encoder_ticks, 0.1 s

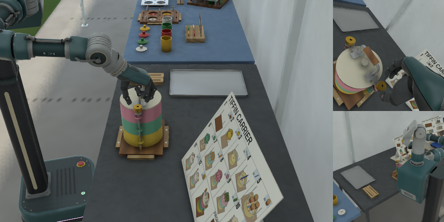R joints 87 109 -93 100 103 -49 -22, 382 -534 226, -1 1 -100, 99 15 -1, 39, tips 15 20 124, 23 74 125, 6 74 126, -10 40 66, -21 39 59. Torso joints 773. Base. Camera 250 -1507 867, 18 80 -58, 97 -23 -1
3040,3285,987,3190,3222,1485,1794,39,15,20,124,23,74,125,6,74,126,-10,40,66,-21,39,59,773,0,0,2048

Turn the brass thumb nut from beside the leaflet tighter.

3035,3286,974,3192,3216,1509,1795,39,15,20,124,23,74,125,6,74,126,-10,41,66,-21,39,59,773,0,0,2048
